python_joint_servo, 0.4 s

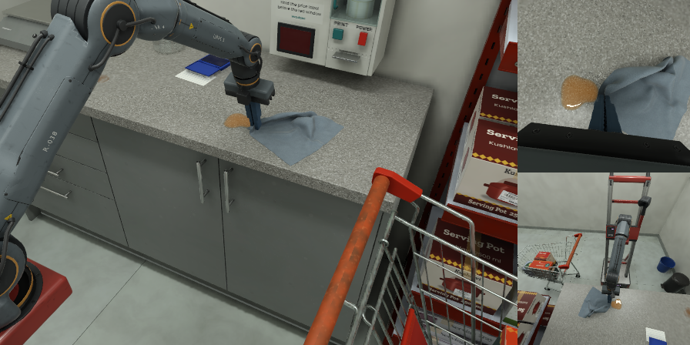R joints 9 44 78 3 43 -10, 809 -112 926, 27 -1 -96, -1 -100 1, 2. Torso joints 624. Camera -129 -574 1630, 69 33 -65, 44 -90 1
arm.servo_j([0.157, 0.768, 1.363, 0.045, 0.742, -0.182])
arm.gripper.move(0.002)
torso.move(0.624)

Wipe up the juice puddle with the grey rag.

arm.servo_j([0.073, 0.755, 1.392, 0.016, 0.726, -0.082])
arm.gripper.move(0.000)
